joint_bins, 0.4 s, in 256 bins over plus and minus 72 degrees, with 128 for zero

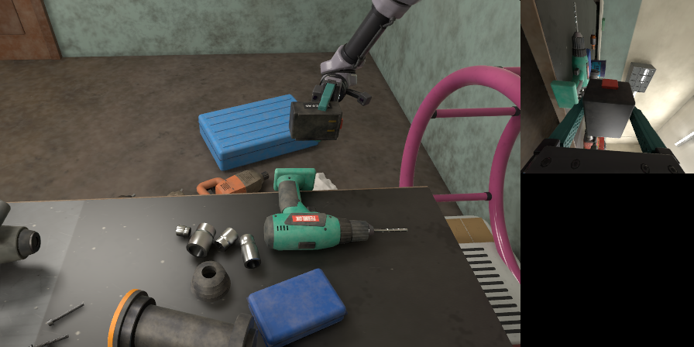R joints 140 74 1 80 -68 -131 160, -35 -597 948, 93 -37 5, -4 3 100, 68. Camera 680 -782 1459, -74 6 -68, 7 100 1

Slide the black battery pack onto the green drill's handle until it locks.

129 128 128 128 129 128 129 183
